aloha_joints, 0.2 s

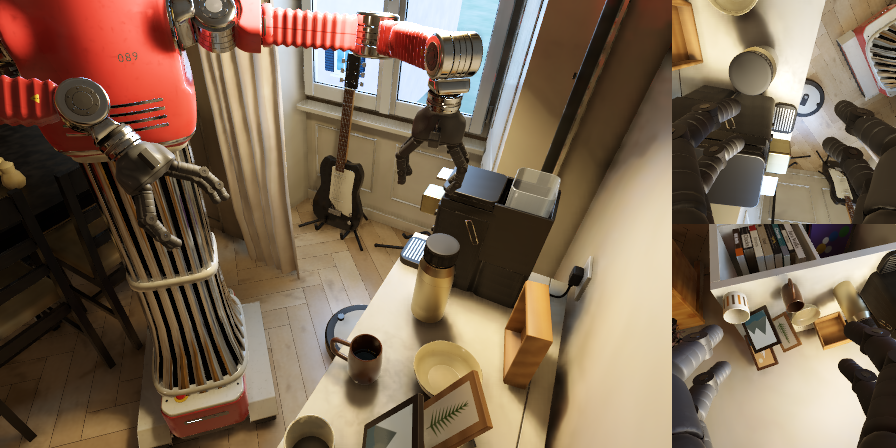R joints 98 13 -104 115 58 -49 -11, 424 151 363, 33 54 -77, -66 72 22, 102, tips 18 -59 147, 18 59 147, -18 59 147, -18 -59 147. L joints 47 82 -38 88 -96 99 -122, 414 600 365, 0 -1 -100, -58 -81 1, 79, tips 18 50 147, 18 -44 146, -18 -44 146, -18 44 146. Torso joints 587. Camera 1021 233 799, -75 22 -63, 27 96 1
[0.817, 1.425, -0.655, 1.539, -1.671, 1.726, -2.134, 0.62, 0.018, 0.050, 0.147, 0.018, -0.044, 0.146, -0.018, -0.044, 0.146, -0.018, 0.044, 0.146, 1.718, 0.229, -1.822, 2.000, 1.012, -0.860, -0.198, 0.81, 0.018, -0.059, 0.147, 0.018, 0.059, 0.147, -0.018, 0.059, 0.147, -0.018, -0.059, 0.147, 0.587]

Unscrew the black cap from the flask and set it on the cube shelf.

[0.821, 1.357, -0.677, 1.415, -1.742, 1.695, -2.353, 0.66, 0.018, 0.050, 0.147, 0.018, -0.050, 0.146, -0.018, -0.050, 0.146, -0.018, 0.050, 0.146, 1.549, 0.218, -1.872, 1.981, 0.659, -0.752, -0.188, 0.82, 0.018, -0.060, 0.147, 0.018, 0.060, 0.147, -0.018, 0.060, 0.147, -0.018, -0.060, 0.147, 0.587]
